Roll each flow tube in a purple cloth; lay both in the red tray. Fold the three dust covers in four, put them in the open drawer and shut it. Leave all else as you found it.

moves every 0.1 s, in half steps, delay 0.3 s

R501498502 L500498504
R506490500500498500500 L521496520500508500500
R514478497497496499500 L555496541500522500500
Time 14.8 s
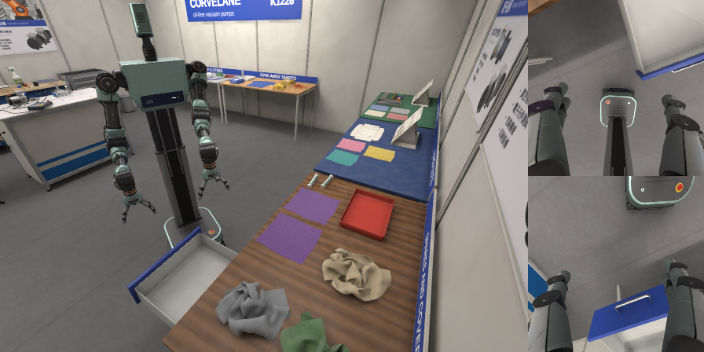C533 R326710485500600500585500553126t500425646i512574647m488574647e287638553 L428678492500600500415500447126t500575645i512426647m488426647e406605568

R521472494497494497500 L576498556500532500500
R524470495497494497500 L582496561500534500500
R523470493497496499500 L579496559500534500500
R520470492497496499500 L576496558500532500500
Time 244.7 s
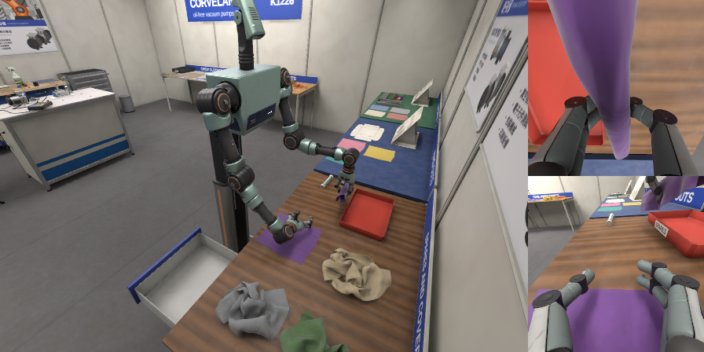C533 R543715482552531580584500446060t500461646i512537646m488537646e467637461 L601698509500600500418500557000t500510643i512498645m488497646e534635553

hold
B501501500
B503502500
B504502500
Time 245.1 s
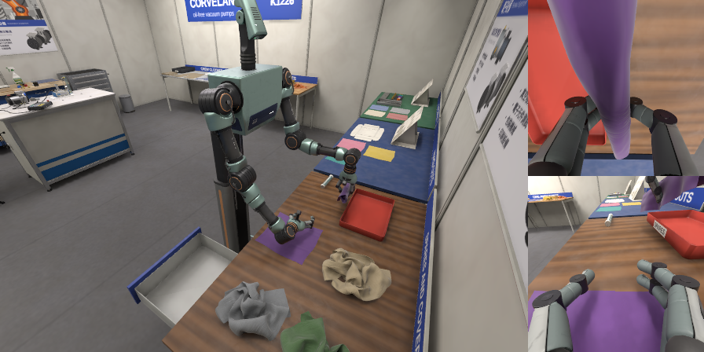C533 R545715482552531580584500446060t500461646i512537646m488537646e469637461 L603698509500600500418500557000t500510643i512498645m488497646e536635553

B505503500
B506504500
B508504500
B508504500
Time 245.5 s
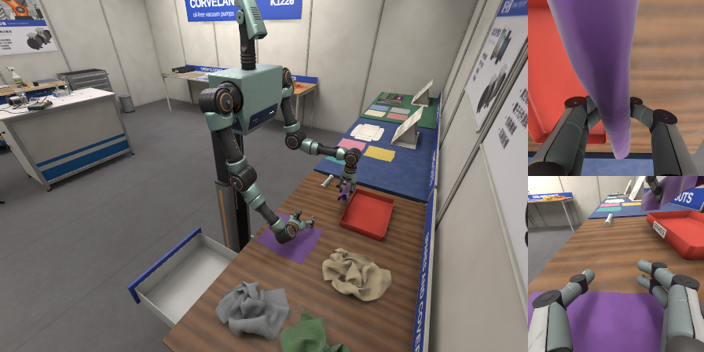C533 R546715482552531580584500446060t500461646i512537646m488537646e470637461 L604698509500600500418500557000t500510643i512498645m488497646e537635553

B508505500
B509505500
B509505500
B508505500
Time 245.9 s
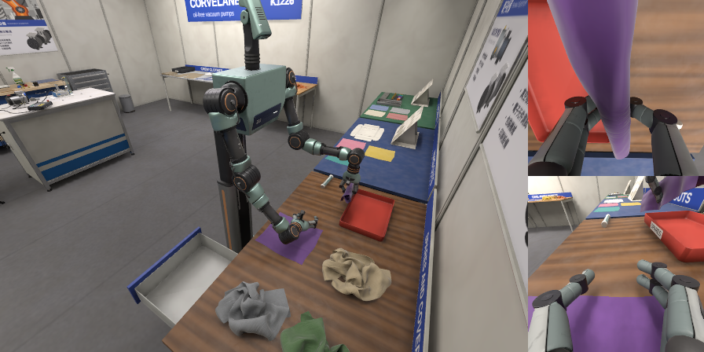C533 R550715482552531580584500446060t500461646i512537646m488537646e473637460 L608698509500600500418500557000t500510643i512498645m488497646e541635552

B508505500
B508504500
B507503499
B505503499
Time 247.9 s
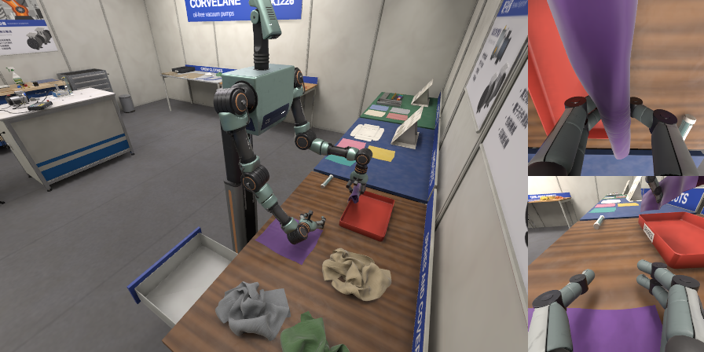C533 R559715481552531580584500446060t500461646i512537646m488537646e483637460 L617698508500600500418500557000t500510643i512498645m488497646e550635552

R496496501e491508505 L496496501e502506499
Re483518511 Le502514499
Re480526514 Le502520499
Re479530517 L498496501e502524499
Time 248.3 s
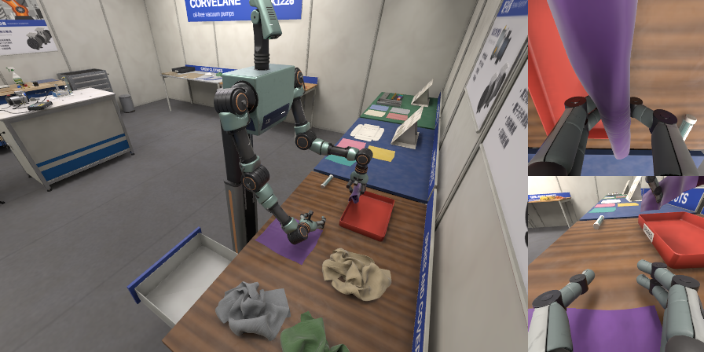C533 R559715481552531580584500446060t500461646i512537646m488537646e483637460 L617698508500600500418500557000t500510643i512498645m488497646e550635552

Re475534518 Le501528497
Re473540519 Le503532497
Re475542518 Le503536497
Re477542518 Le505538496
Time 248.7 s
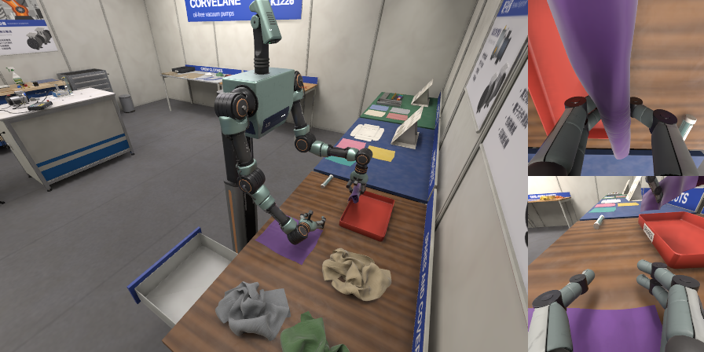C533 R559715481552531580584500446060t500461646i512537646m488537646e478642463 L617698508500600500418500557000t500510643i512498645m488497646e550639552

Re479544517 L498496501e505538496
Re481542516 Le507538495
Re482542515 Le507538495
Re485540512 Le509536495
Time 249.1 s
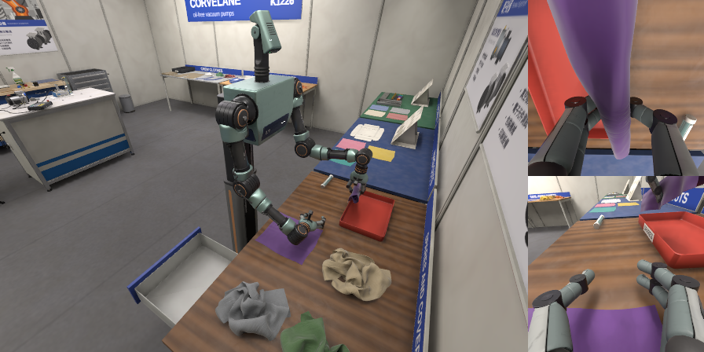C533 R559715481552531580584500446060t500461646i512537646m488537646e472651468 L617698508500600500418500557000t500510643i512498645m488497646e550647552

Re487540511 Le509536495
Re489538511 Le509534495
Re492532507 L498498501e509528495
Re494526507 Le507524495
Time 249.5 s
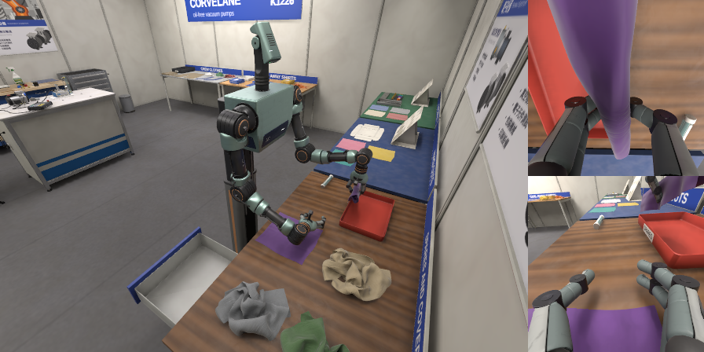C533 R559714481552531580584500446060t500461646i512537646m488537646e468660471 L617698508500600500418500557000t500510643i512498645m488497646e551655551

R498500501e497522503 Le507518495
Re499516503
hold
hold
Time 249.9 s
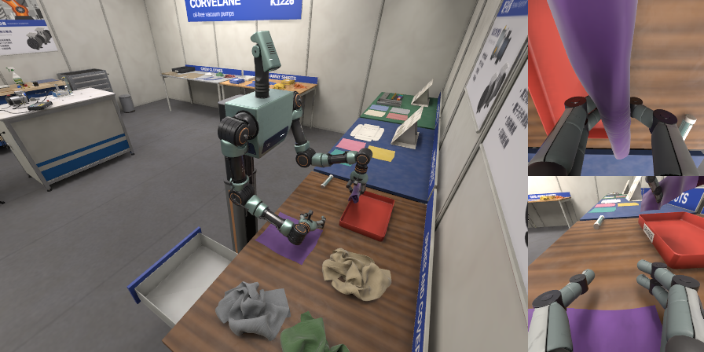C533 R559714481552531580584500446060t500461646i512537646m488537646e465668474 L617698508500600500418500557000t500510643i512498645m488497646e553662550

hold
L498500501
hold
hold
L515500490
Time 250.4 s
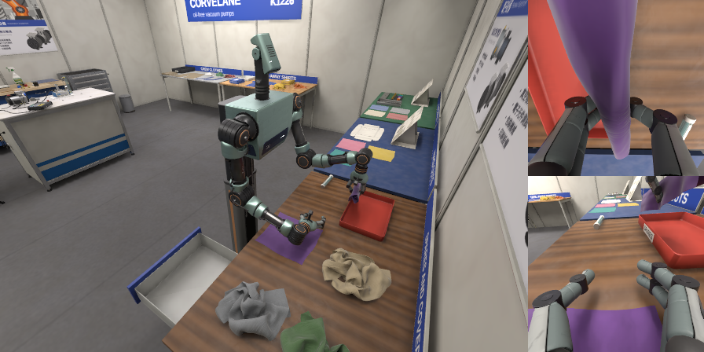C533 R559715481552531580584500446060t500461646i512537646m488537646e465670474 L617698508500600500418500557000t500510643i512498645m488497646e553664549

L531504481500498500500
L538504477
L540504476500498500500
L538504477
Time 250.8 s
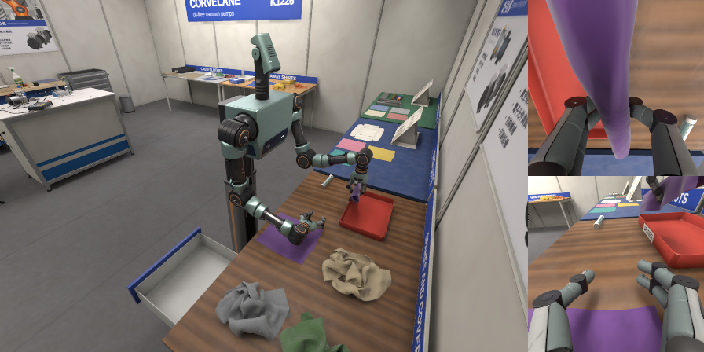C533 R559715481552531580584500446060t500461646i512537646m488537646e465670474 L618698507500600500418500557000t500510643i512498645m488497646e554663549

L537504479
L537502479499498498500
L536502477
L538504477500498500500
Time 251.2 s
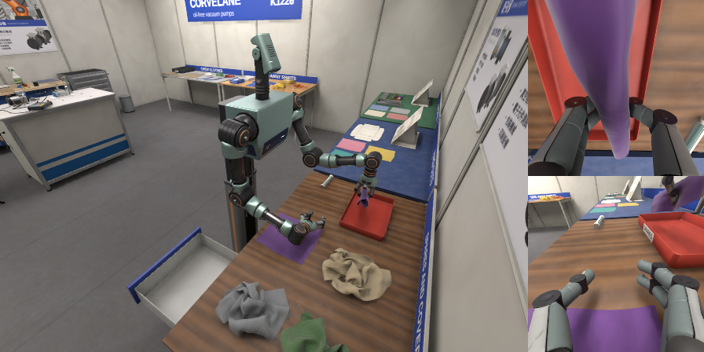C533 R559715481552531580584500446060t500461646i512537646m488537646e465670474 L627700502500600500417499556000t500510643i512498645m488497646e562658544

L536506477
L528512483
L519520488
L515524490
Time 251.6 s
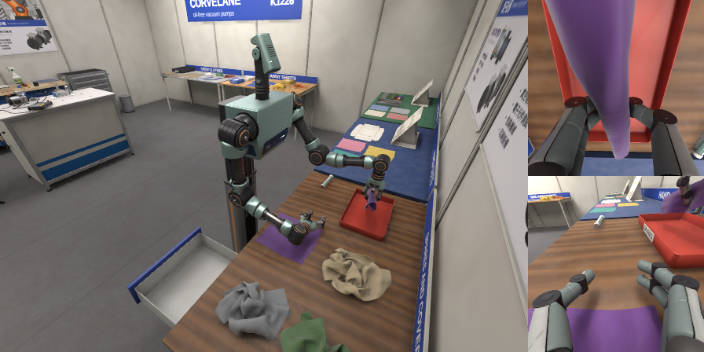C533 R559715481552531580584500446060t500461646i512537646m488537646e465670474 L636701497500600501417499555000t500510643i512498645m488497646e570652540

L513524490
L506522493
L501522497
L498520501
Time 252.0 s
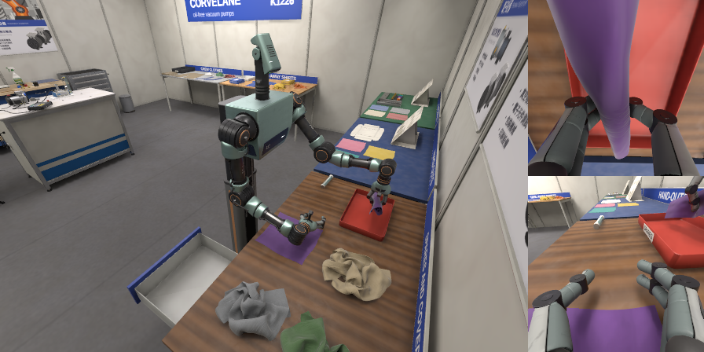C533 R559715481552531580584500446060t500461646i512537646m488537646e465670474 L642706493499600501416499555000t500510643i512498645m488497646e575647537

L498518501
L498518501
L498518501
L498510501
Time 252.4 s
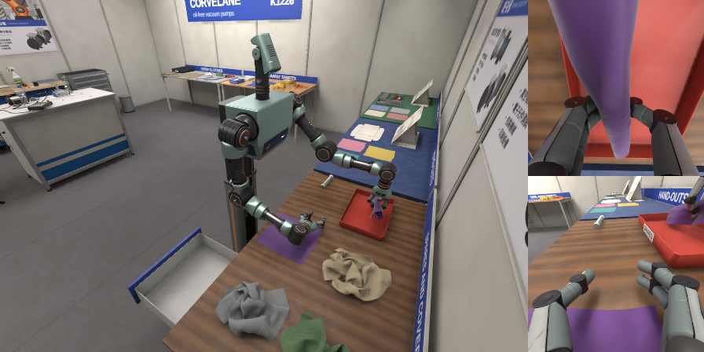C533 R559715481552531580584500446060t500461646i512537646m488537646e465670474 L643711492499600501416499555000t500510643i512498645m488497646e577645536

hold
hold
hold
hold
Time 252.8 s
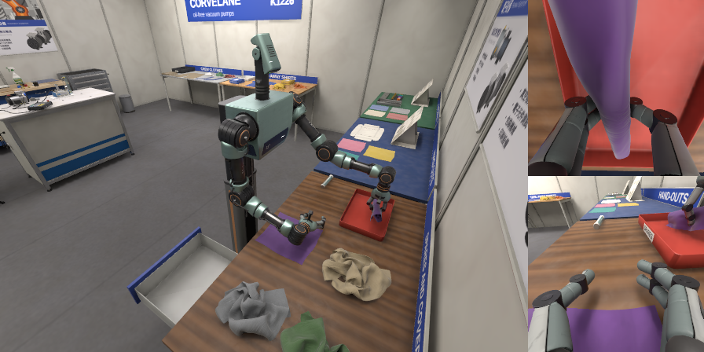C533 R559715481552531580584500446060t500461646i512537646m488537646e465670474 L643715492500600500416499555000t500510643i512498645m488497646e577644535

L497498503
L497496503
hold
hold
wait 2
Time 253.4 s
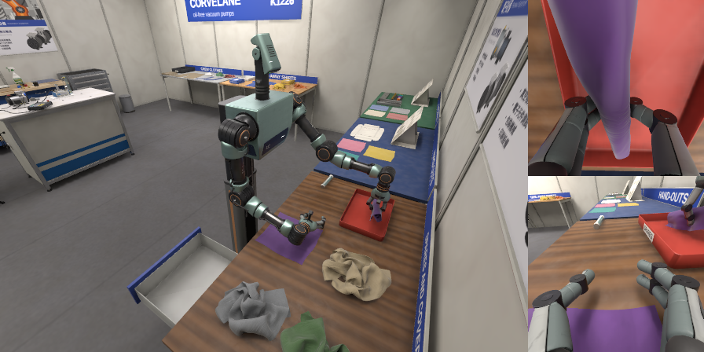C533 R559715481552531580584500446060t500461646i512537646m488537646e465670474 L643715493500600500416500555000t500510643i512498645m488497646e577645536

L504494499502500493500
L509492496505500485500
L510492494507500484500
L510490494509502484500
L510490494509502484500
L510492494507500484500
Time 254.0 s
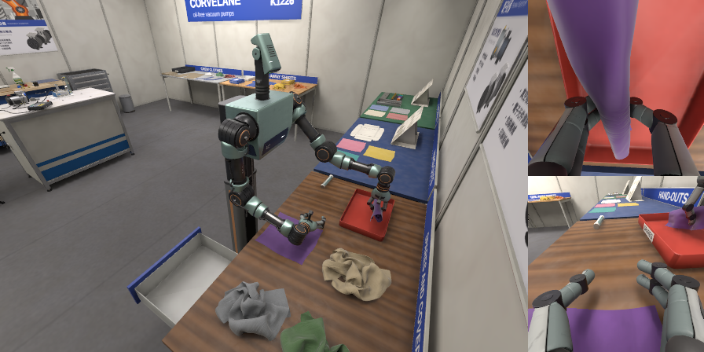C533 R559715481552531580584500446060t500461646i512537646m488537646e465670474 L644715492505600502416503555000t500510643i512498645m488497646e576645535

L511492496507500484500
L509492496507502484500
L502500499505500490500
L494508502
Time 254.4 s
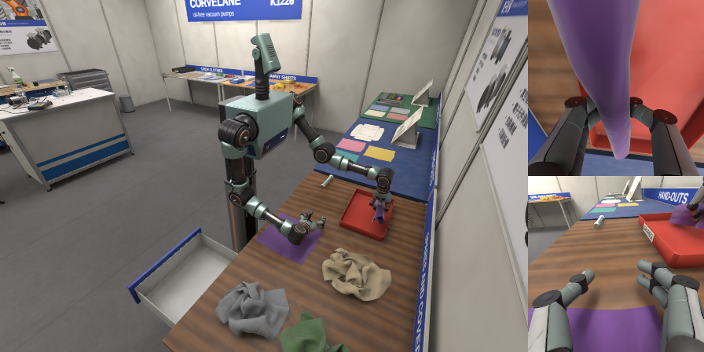C533 R559715481552531580584500446060t500461646i512537646m488537646e465670474 L647713491517598508418509556000t500510643i512498645m488497646e573646532

L493510505
L493510505
L493510505
L491510505
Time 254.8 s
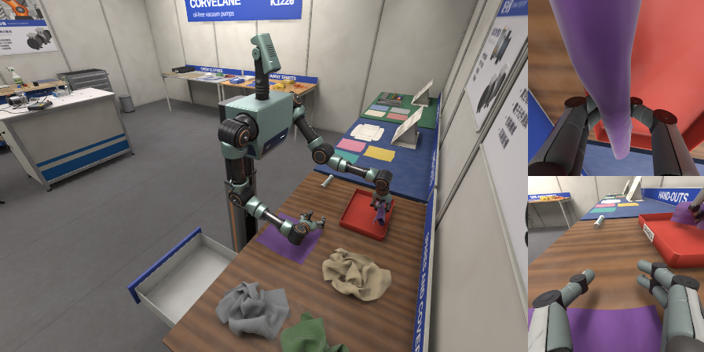C533 R559715481552531580584500446060t500461646i512537646m488537646e465670474 L649714490524596511418514556000t500510643i512498645m488497646e571646531

L490508506
L490506506501500502500
L490504506500500504500
L491502505500500504500
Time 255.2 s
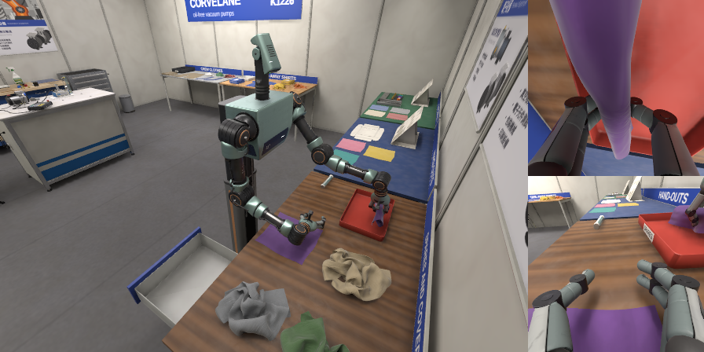C533 R559715481552531580584500446060t500461646i512537646m488537646e465670474 L648717491524597511418513556000t500510643i512498645m488497646e570648532

L490504506
L490504506501500502500
L488504507501500504500
L490504508501498504500
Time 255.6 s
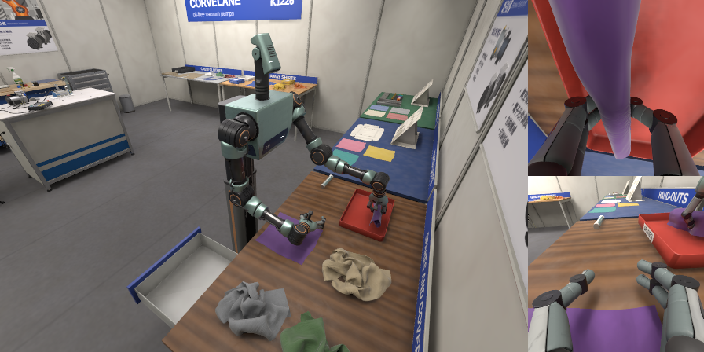C533 R559715481552531580584500446060t500461646i512537646m488537646e465670474 L646719492521597511418511556000t500510643i512498645m488497646e570648533

L490504508500498504500
L490504506
L490504508501500502500
L490504506501500504500
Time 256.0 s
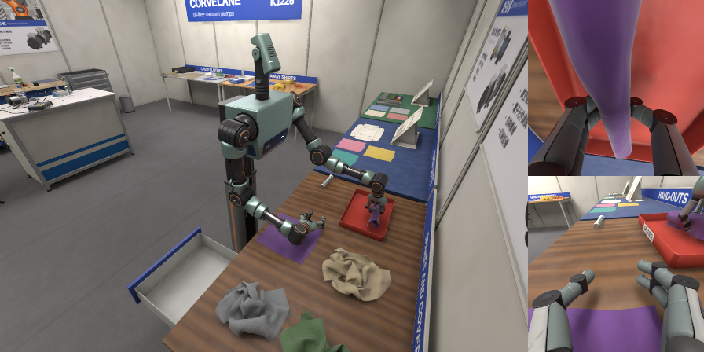C533 R559715481552531580584500446060t500461646i512537646m488537646e465670474 L644720494519597512418509556000t500510643i512498645m488497646e569649533

L493500505
hold
hold
L498498501
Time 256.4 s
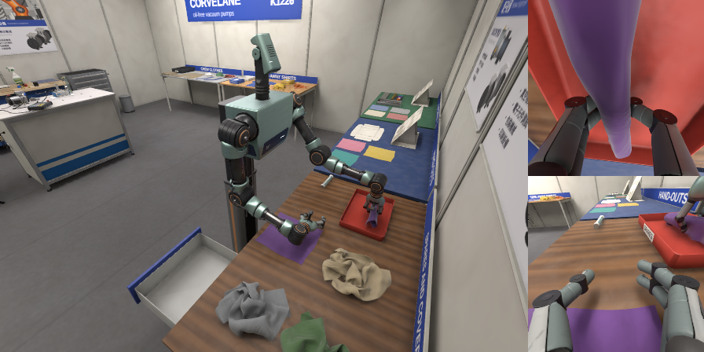C533 R559715481552531580584500446060t500461646i512537646m488537646e465670474 L642722495516598512417507556000t500510643i512498645m488497646e569650534

hold
Lt500493497i500505498m500506497
L496498501t500498499i500498500m500499499
Lt500504501i500489501m500491500
L495498504t500507502i500486502m500488501
L495498504t500508502i500486502m500488501
Lt500506502i500489502m500491501
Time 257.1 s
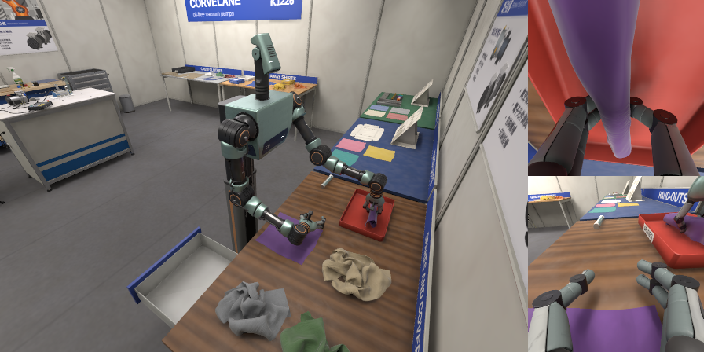C533 R559715481552531580584500446060t500461646i512537646m488537646e465670474 L641722495516598512417506556000t500510643i512498645m488496646e569650534

L497500503t500504501i500492501
Lt500504501m500498500
Lt500502501
L496500501t500497499i500503499m500504499
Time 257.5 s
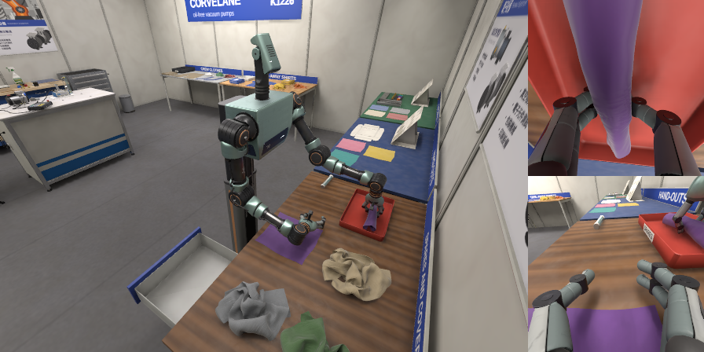C533 R559715481552531580584500446060t500461646i512537646m488537646e465670474 L641722495516598512417507556016t500517645i512484646m488483647e568651534

Lt500492498i500508498m500508498
Lt500490496i500510497m500510497
L498500501496500501500t500495498i500505499m500505498
L497498503493500503500t500506501i500496501m500497500
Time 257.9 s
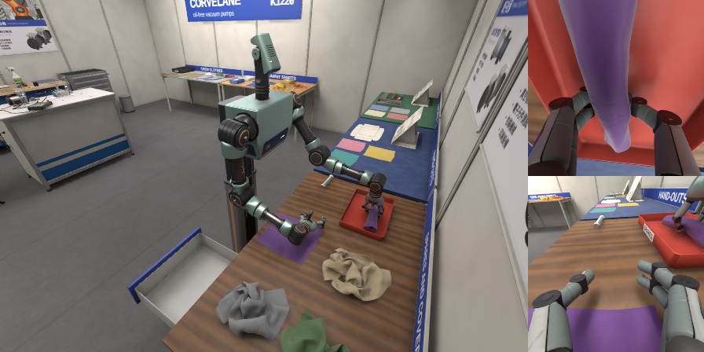C533 R559715481552531580584500446060t500461646i512537646m488537646e465670474 L641722495516598512417506556019t500517645i512481646m488481647e568651535

L495496504491500505500t500513502i500490502m500491501
L495498504493500505500t500513503i500489502m500491502
L496498501493500505500t500511502m500492501
L494500502493500505500t500508502m500495501
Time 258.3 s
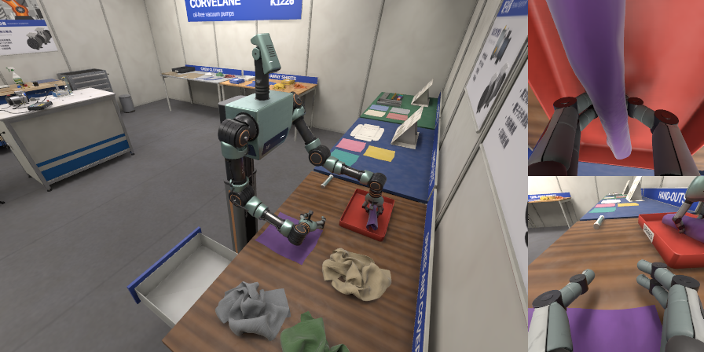C533 R559715481552531580584500446060t500461646i512537646m488537646e465670474 L641722496515598510417507555008t500512643i512487645m488486645e568652536

L497500503494500502500t500507501i500499500m500498500
L497502503m500501500
hold
Li500501500
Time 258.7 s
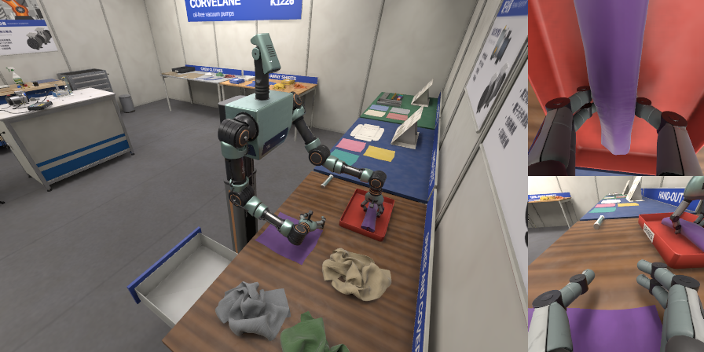C533 R559715481552531580584500446060t500461646i512537646m488537646e465670474 L640722496511599504417507555030t500523645i512477647m488476647e568652538

Lt500497500i500503499m500503499
Lt500493498i500506498m500505498
Lt500495499i500504499m500504499
Lt500502500i500497500m500497500
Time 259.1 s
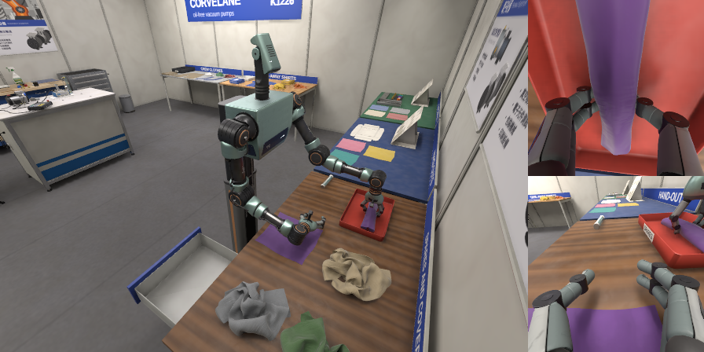C533 R559715481552531580584500446060t500461646i512537646m488537646e465670474 L640722496511599503417507555031t500525645i512477647m488477647e569652538

Lt500510501i500489501m500490501
Lt500512501i500487501m500487501
Lt500513501i500490500m500490500
Lt500512501
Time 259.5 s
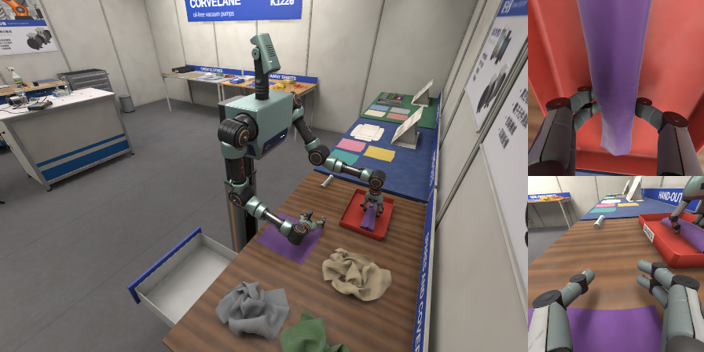C533 R559715481552531580584500446060t500461646i512537646m488537646e465670474 L640722496511599503417507555033t500525645i512475646m488475646e569652538

Lt500510501
Lt500509501
hold
hold
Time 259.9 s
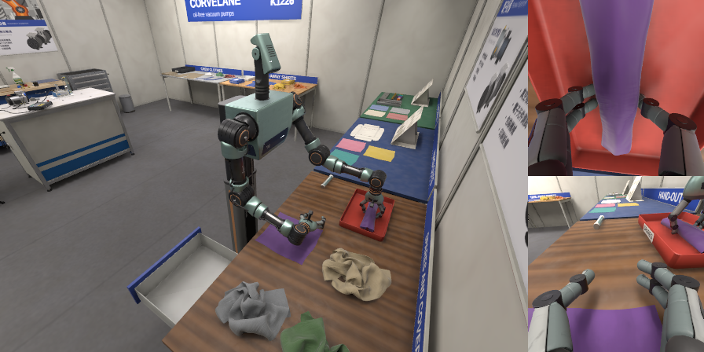C533 R559715481552531580584500446060t500461646i512537646m488537646e465670474 L640721496511599503417507555052t500535645i512466647m488466647e569652538

hold
L496500501t500503500
L496496501
L496492501
L498488501t500498500
L498488501500500500500t500496500
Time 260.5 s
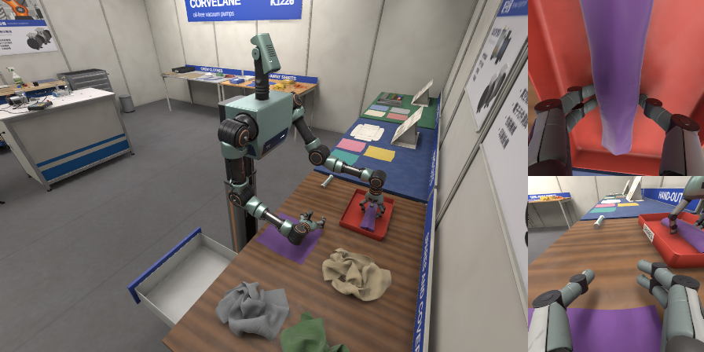C533 R559715481552531580584500446060t500461646i512537646m488537646e465670474 L640721496510599504417507555057t500539645i512465646m488465646e569652538

L500486500t500496500
L498474501499500503500t500497500
L496464501498500505500
L497458503498500507500
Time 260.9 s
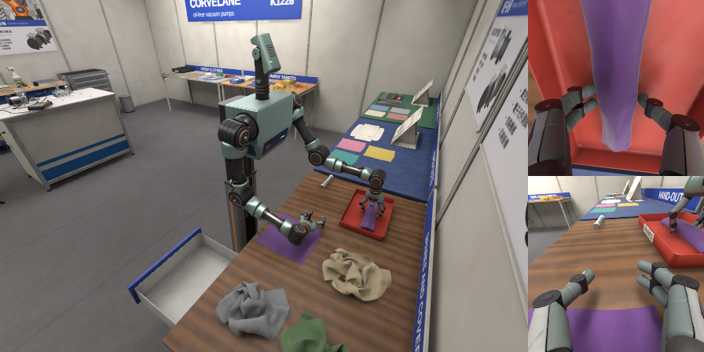C533 R559715481552531580584500446060t500461646i512537646m488537646e465670474 L640720496510599504417507555057t500539645i512465646m488465646e568653538

L497458503498500507500
L497458503498500507500
L497458503497500508500
L499458503497498508500
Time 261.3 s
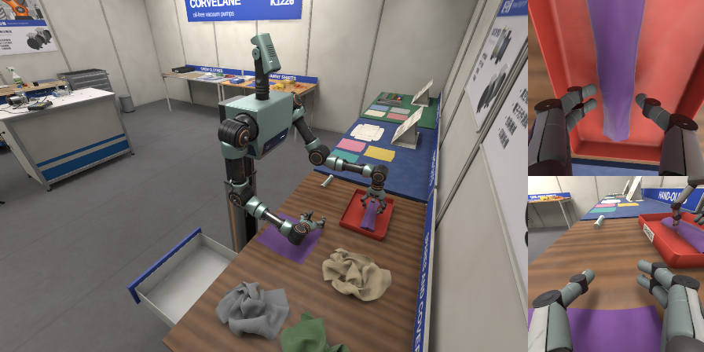C533 R559715481552531580584500446060t500461646i512537646m488537646e465670474 L640713496507600502417505555054t500537645i512465646m488465646e569652539

L497462503498498507500
L496476501
hold
hold
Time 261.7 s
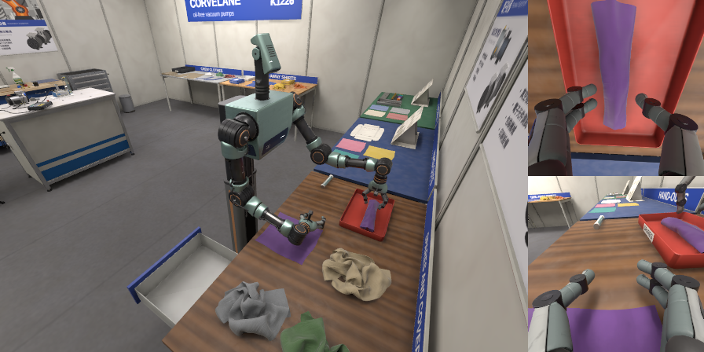C533 R559715481552531580584500446060t500461646i512537646m488537646e465670474 L639704496502600500416501555054t500536645i512465646m488465646e572651540

hold
R499486481493500505500t500508500i500492500m500492500 L489496532496502501500t500499500i500501500m500501500
R500472461487500510500t500512500i500488500m500488500 L479494566494502500500t500495500i500503500m500504500
R500466455483500511500t500512500i500489500m500489500 L473496579494500500500t500497500m500503500
R500466455482500509500t500507498i500495499m500495499 L473496579494500502500t500496500i500503500m500503500
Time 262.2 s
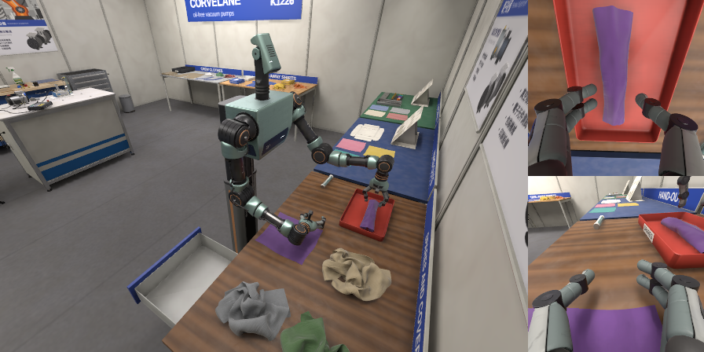C533 R559715481552531580584500446060t500461646i512537646m488537646e465670474 L639702496500600500416500554054t500536645i512465646m488465646e572650539

R501468452484500508500t500503500i500498500m500498500 L475496579494502502500t500491498i500507499m500507499
R501468452485500510500t500507498i500495499m500495499 L476498576494502502500t500497500i500502500m500502500
R500470455485500510500t500514497i500489498m500489498 L477498573493500503500t500501500i500499500m500499500
R503470454483500511500t500502500i500498500m500498500 L474498577493500503500t500504501i500498501
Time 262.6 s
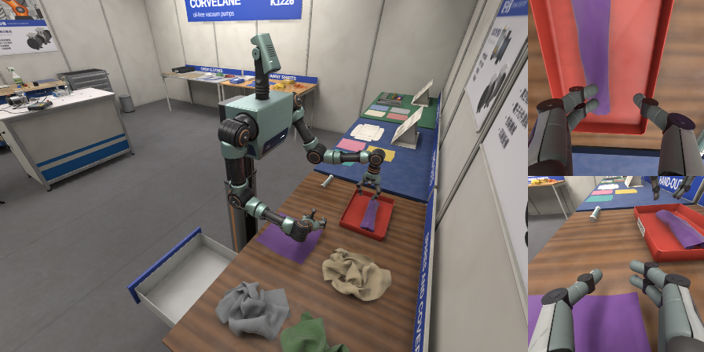C533 R559709472549544575584500446037t500473645i512527646m488527646e464670470 L634701512499600496416502555048t500533645i512468646m488468647e568658555

R511472451477502513500t500494502i500503501m500503501 L471500576494500502500
R517472444469502514500 L470504576493502503500
R521474443466502513500t500495501 L470508572493502503500
R523474444466504513500 L468512573493502503500
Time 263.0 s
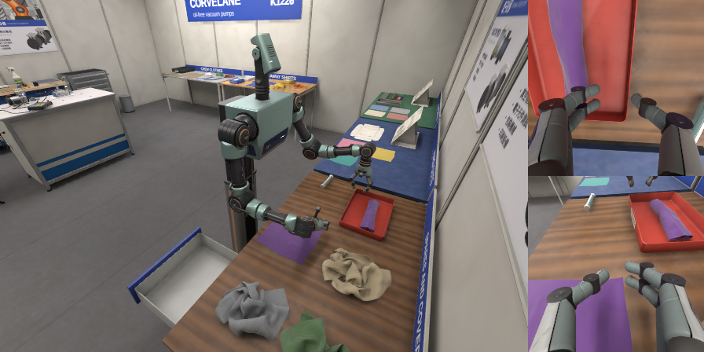C533 R560703461545556569584500445020t500482643i512520645m488520645e466670464 L629701528498600490417504555044t500531645i512470646m488470646e565661575

R522474442467504515500 L466514571491502504500
R521474443465502516500 L464512572491502504500
R521476444465502514500 L466512571491502504500
R521476444466504513500 L466512573493502503500
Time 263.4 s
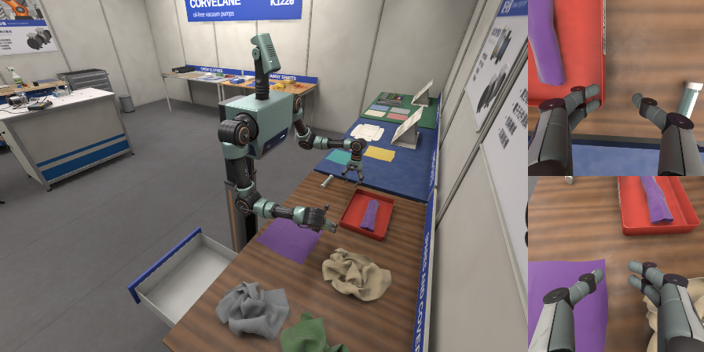C533 R564698448539576552583496444034t500474645i512525646m488525646e475669460 L623703544496599485418505556045t500532646i512469647m488469646e561655600

R521476443467504515500 L466512571493502503500
R521476443467502515500 L464510568491502504500
R515482456474502510500 L474508553
R510488470481502507500 L482504537496500501500
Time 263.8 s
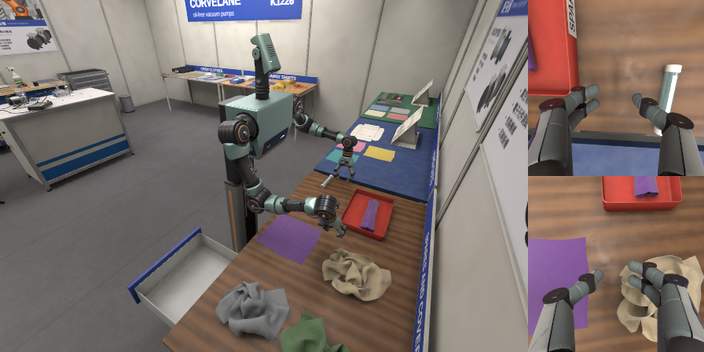C533 R569693435531590530582490444034t500474645i512525646m488525646e488665459 L615706560493598479418507557045t500532646i512469647m488469646e560638624

R507490474485502506500 L484502532496500501500e546402508
R507488474485502506500 L485502527496502501500e568382486
R505492479487500505500 L489502517e568404471
R503496490494500502500 Le537452479
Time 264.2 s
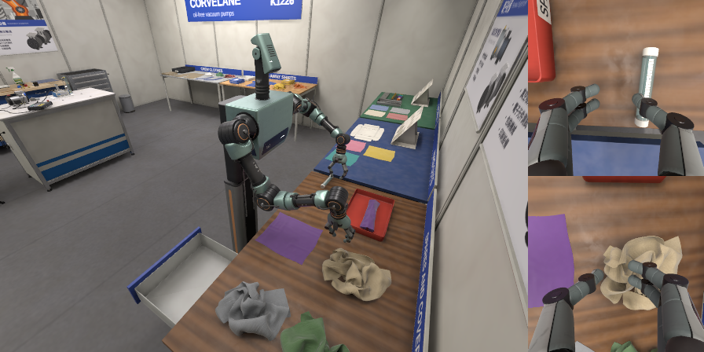C533 R573689425523597511582487445034t500474645i512525646m488525646e497662458 L610708572491596474419508557045t500532646i512469647m488469646e565613635

hold
hold
hold
hold
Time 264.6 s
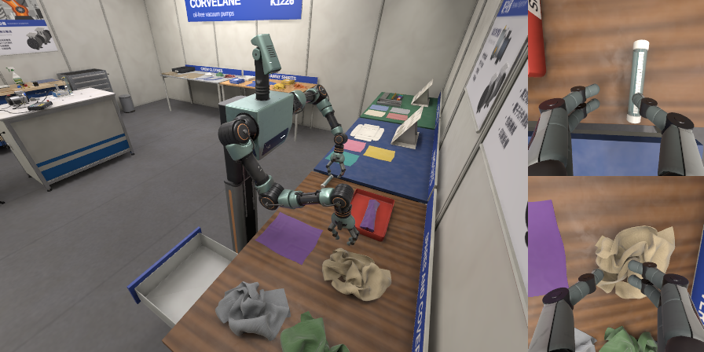C533 R575688420520598503583485445034t500474645i512525646m488525646e501660458 L608709576490596473419508558045t500532646i512469647m488469646e577594631

hold
L497496497e491508505
Le488512507
hold
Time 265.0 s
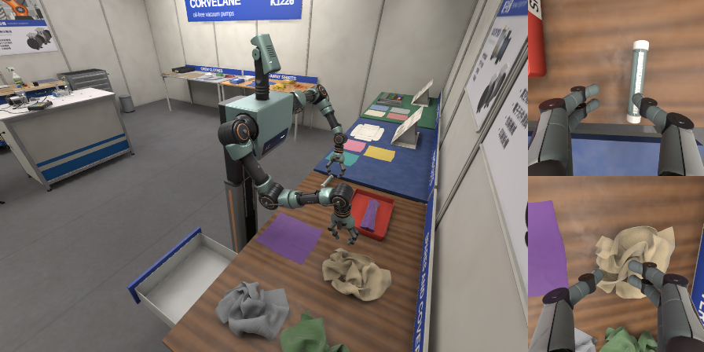C533 R574688421520598503582485445034t500474645i512525646m488525646e501660459 L608709576491596473419508558045t500532646i512469647m488469646e577594632

hold
R497498499 L496496501
hold
hold
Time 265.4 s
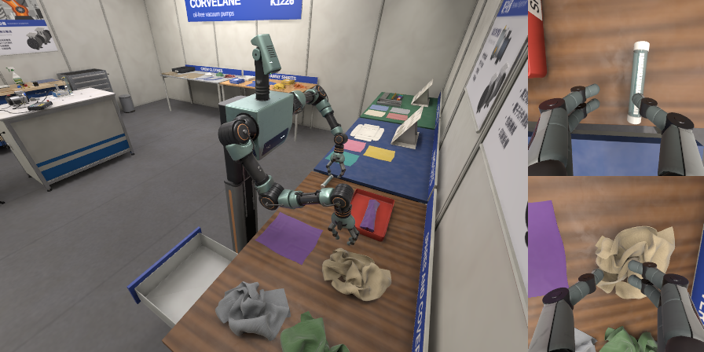C533 R575688420520598503582485445034t500474645i512525646m488525646e501660458 L608709576490596473419508558045t500532646i512469647m488469646e575596632

L498496501 B499500500
L500496500e475524514 B498500500
L501496497e460546520 B497500500
L501496497e465546516 B497499500
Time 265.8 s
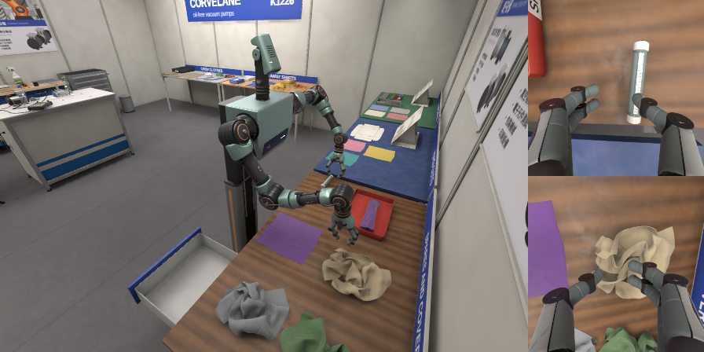C533 R575688420520598503582485445034t500474645i512525646m488525646e501660458 L608709576490596473419508558045t500532646i512469647m488469646e576596632

L502496499e475538508 B496499500
L505496496e476538505 B496500500
L508496493e477538502 B495500500
L509498495e480538499 B494499500
